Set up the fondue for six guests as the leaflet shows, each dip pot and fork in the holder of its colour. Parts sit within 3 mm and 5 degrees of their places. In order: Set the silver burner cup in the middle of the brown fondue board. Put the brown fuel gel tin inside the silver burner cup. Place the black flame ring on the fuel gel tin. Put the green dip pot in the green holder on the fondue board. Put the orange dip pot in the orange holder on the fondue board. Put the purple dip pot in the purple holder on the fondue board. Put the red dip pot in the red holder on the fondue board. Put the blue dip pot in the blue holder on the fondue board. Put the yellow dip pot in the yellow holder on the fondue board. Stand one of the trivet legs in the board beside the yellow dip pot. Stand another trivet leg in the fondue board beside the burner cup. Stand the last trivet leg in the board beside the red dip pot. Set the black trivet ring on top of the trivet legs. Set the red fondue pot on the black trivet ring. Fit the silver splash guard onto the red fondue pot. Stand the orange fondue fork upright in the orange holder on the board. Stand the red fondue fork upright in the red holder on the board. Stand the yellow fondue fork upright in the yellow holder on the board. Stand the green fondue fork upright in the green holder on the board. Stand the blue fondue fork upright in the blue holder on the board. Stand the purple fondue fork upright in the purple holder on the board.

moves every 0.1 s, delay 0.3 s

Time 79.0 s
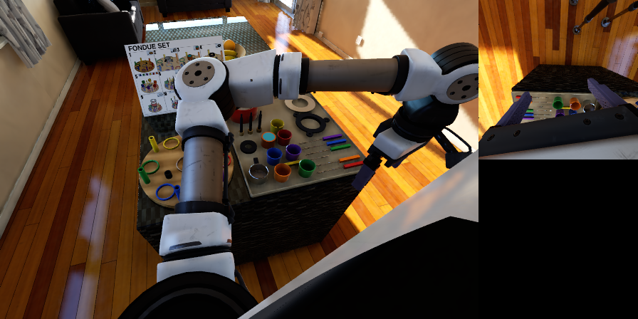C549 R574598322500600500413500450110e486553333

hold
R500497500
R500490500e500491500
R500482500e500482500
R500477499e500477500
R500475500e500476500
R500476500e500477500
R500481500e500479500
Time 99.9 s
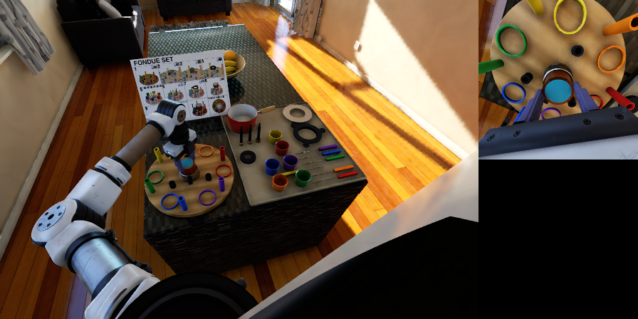C549 R451657378500600500551500586057e418602294

R500508500
R500505500
hold
hold
R500500500500500500520
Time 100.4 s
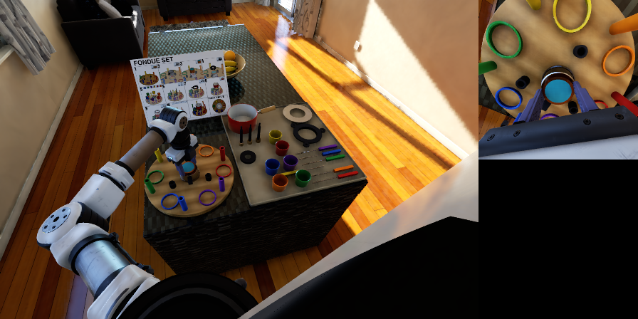C549 R451663378500600500551500586057e419605294

hold
hold
hold
hold
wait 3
R501491500
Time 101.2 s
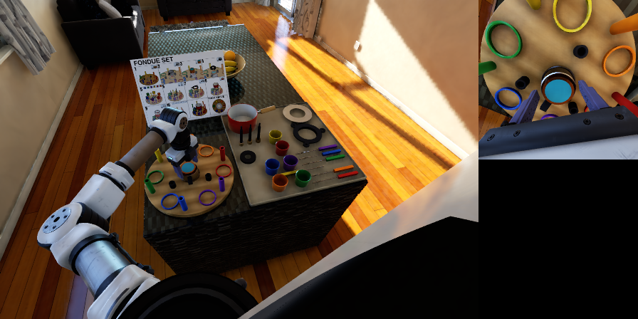C549 R451663378500600500551500586077e419605294

R503482501
R512476505
R524475510500500500503
R535478516
R542483519
R546490520
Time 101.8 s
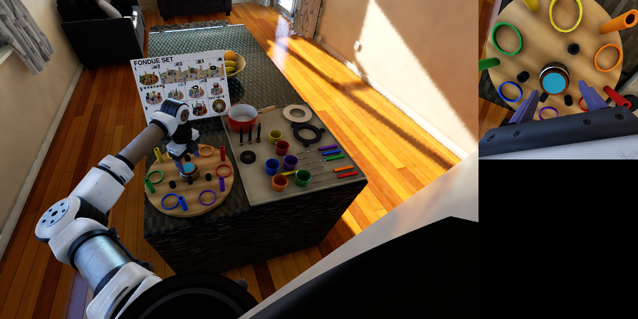C549 R454656379500600500551500586077e419602296

R547495520
R547499520e531498529
R547503520e533500527
R546509520e535502525
R544515520e537504523
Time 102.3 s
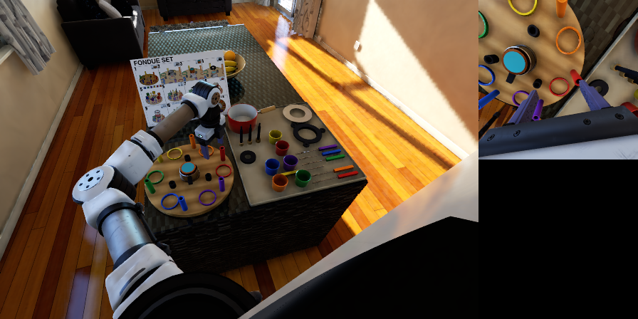C549 R478648390500600500551500586080e431597311

R541523518e537507520
R536529516e535509516
R526532512e528512510
R516531507
R508525504
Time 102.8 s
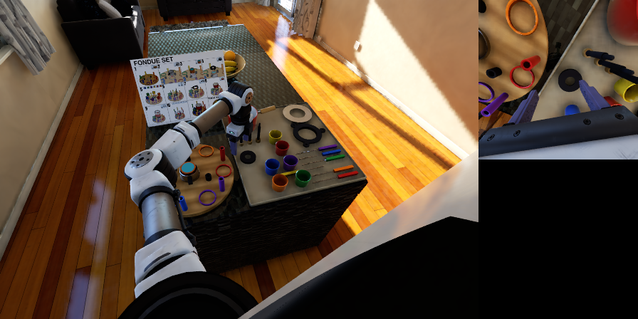C549 R500655399500600499551501586080e450598324

R503518501
R501509500
hold
hold
R500504501
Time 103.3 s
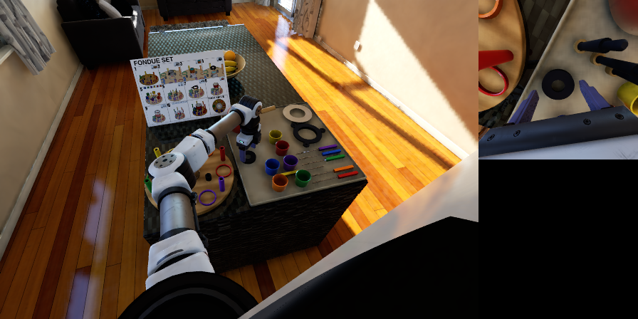C549 R509670403500600500551500586080e460604327

R500508501
R500511500
R500512500
R500509500
R500505500
hold
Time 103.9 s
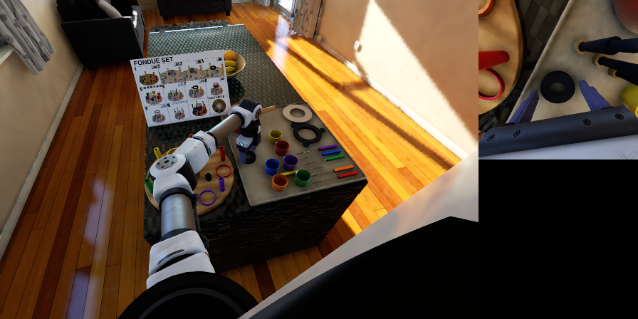C549 R509673403500600500551500586080e461605327

hold
R500500500500500500475
hold
hold
hold
hold
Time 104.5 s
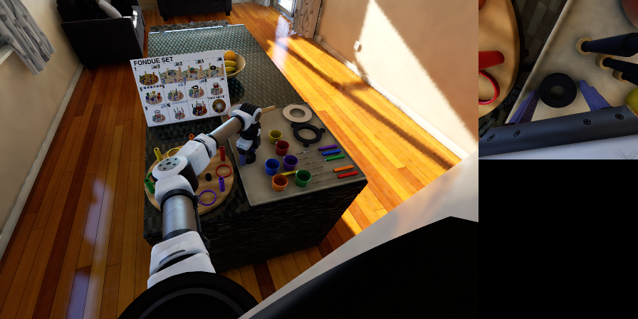C549 R509676403500600500551500586080e462607327

hold
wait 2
R500491500
R500480500
R499468500
R496460498
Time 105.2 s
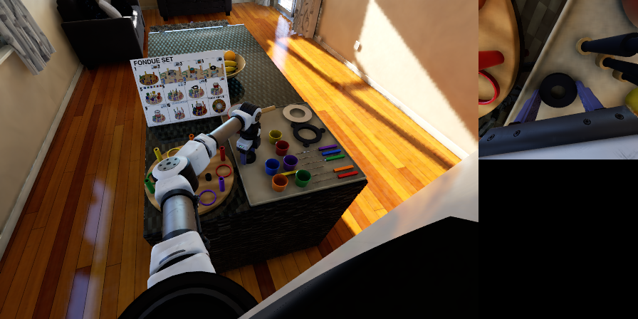C549 R509676403500600500551500586067e462607327

R487456494
R478457490
R467465486
R459476482
R453488480
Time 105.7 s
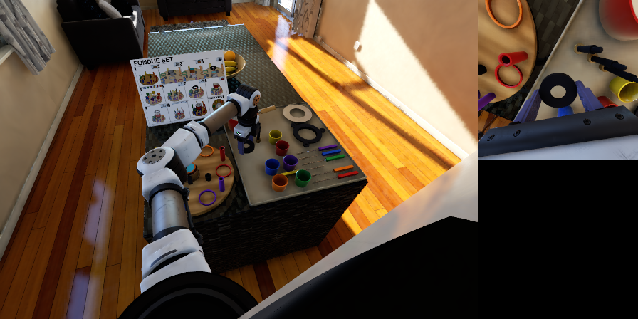C549 R505656401500600500551500586067e456599327

R451497479e464504474
R451505478e467509472
R451510479e469510470
R452513480
R454515480
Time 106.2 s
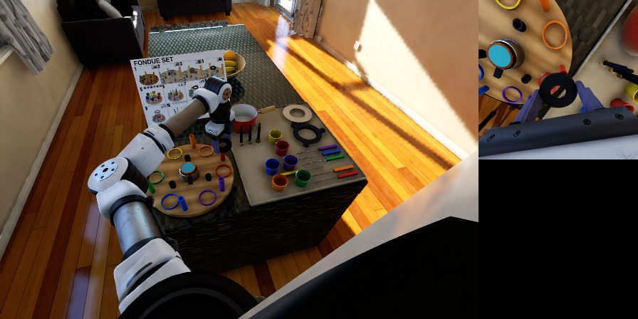C549 R481647391500600500551500586067e436596316

R459516482
R466514485
R476511490
R484507494
R492504497500500501500
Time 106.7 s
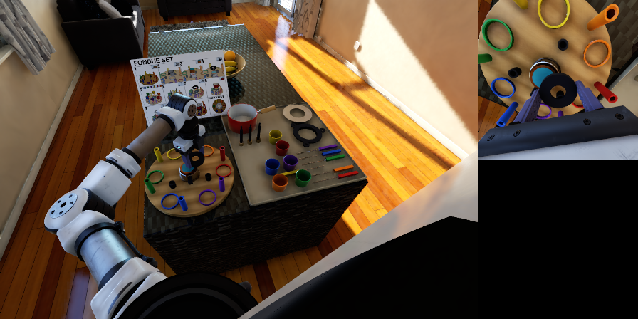C549 R457655381500600500551500586067e421601299

hold
hold
hold
R500503499
R500507499
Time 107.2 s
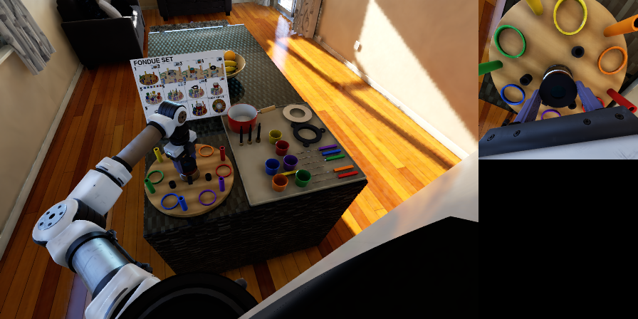C549 R451658378500600500551500586067e418602294

R500510500
R500511500
R500508500
R500504500
R500502500
hold
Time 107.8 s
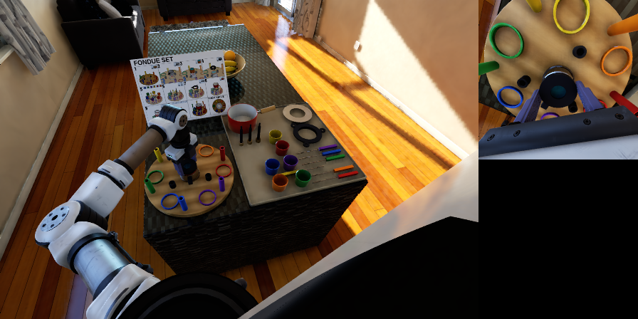C549 R451661378500600500551500586067e418604294

hold
R500501500500500500510
hold
hold
hold
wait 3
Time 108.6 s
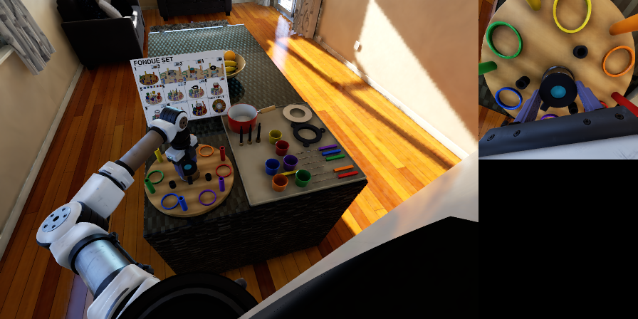C549 R451662378500600500551500586069e418605294

hold
R501491500
R504482500
R516478499
R530479498
R542483498
R550487497500500500493e514501518
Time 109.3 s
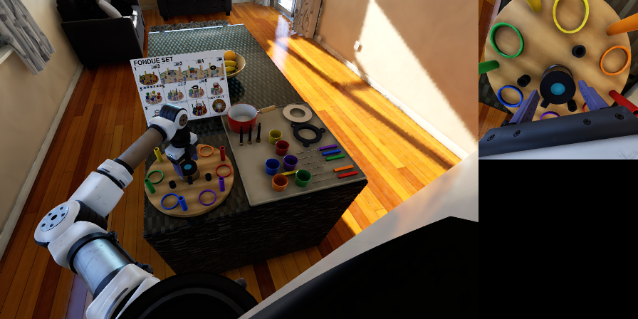C549 R452659378500600500551500586077e418603294

R553490497
R553493497
R553496497
R553497496
R553498496
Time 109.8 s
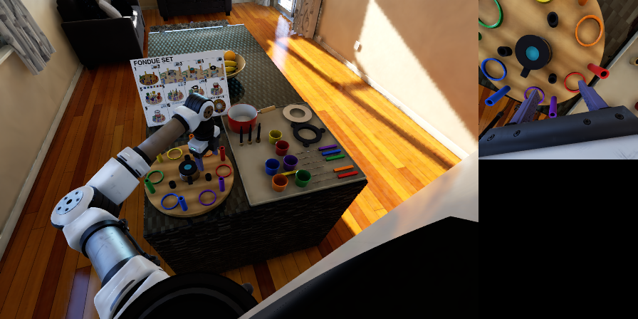C549 R475650377499600500551500586070e424601302

R553499497
R553501497
R553502497e533503522
R553503497e535505520
R553504497
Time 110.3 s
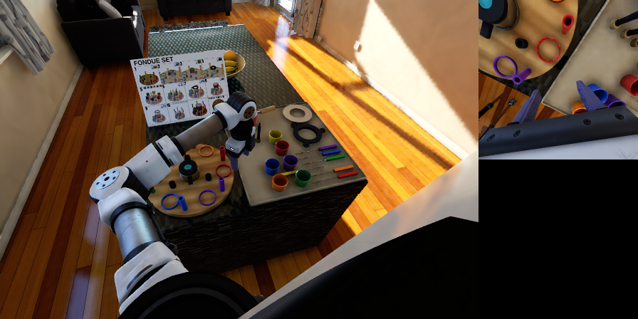C549 R504649375499600500551500586070e437601315

R553506497
R552508497
R552510497
R550513497
R543516497
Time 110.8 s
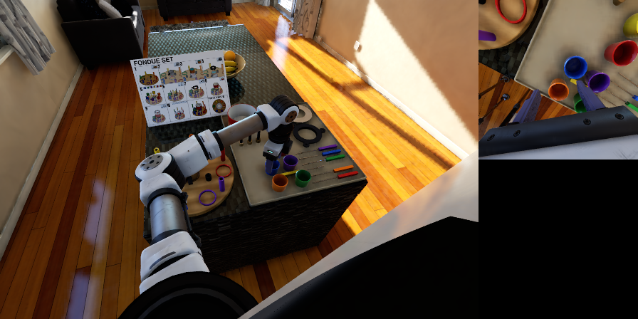C549 R532651373499600500550500586070e456602326

R533518498
R521517499
R510514499
R504508500
hold
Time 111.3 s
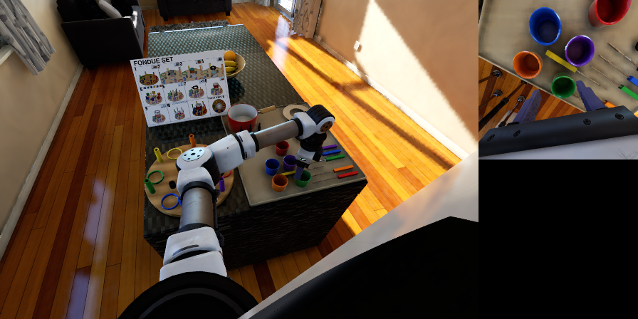C549 R557659371499600500550500586070e476604331

hold
hold
R500504500
R500509500
R500516501
R500520501
